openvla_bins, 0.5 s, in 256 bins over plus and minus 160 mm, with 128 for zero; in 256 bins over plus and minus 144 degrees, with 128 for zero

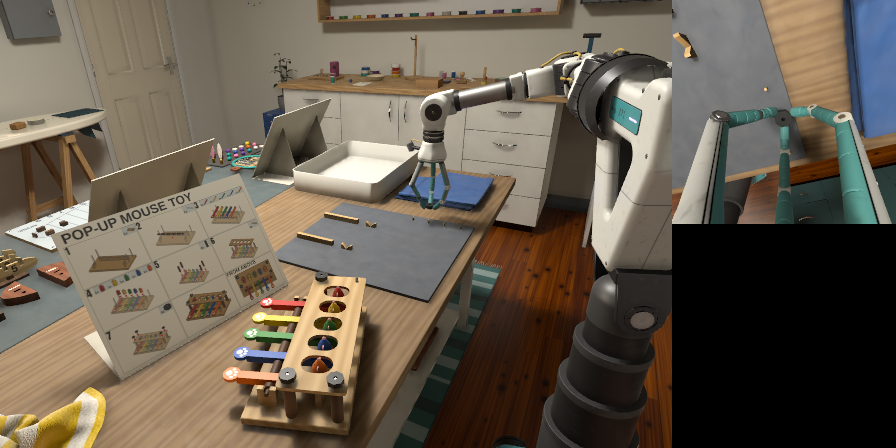R 290 -59 1357, 4 90 43, 97 -13 18, 22, tips 0 -17 199, 14 9 199, -15 10 199. Base. Camera 612, -4 -90 -44

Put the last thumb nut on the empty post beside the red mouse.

84 153 49 126 92 111 11 128 128 128 128 127 128 129 126 128 128 128 128
